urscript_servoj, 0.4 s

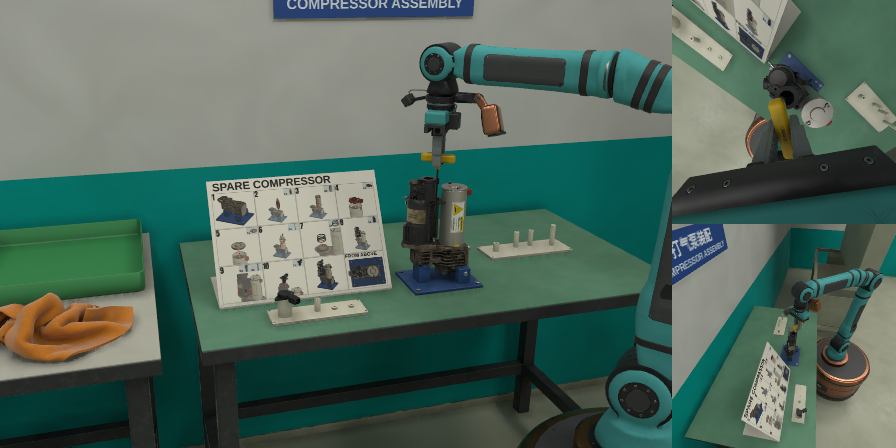R joints -30 -8 97 0 90 167, 506 253 1060, 0 0 -100, 68 -73 0, 17. Camera -814 1163 1444, 85 -42 -32, -44 -90 0
servoj([-0.5166, -0.1402, 1.7013, -0.0001, 1.5764, 2.9107])
rq_move(215)

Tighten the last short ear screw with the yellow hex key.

servoj([-0.5154, -0.1385, 1.6882, 0.0011, 1.5903, 2.5338])
rq_move(255)
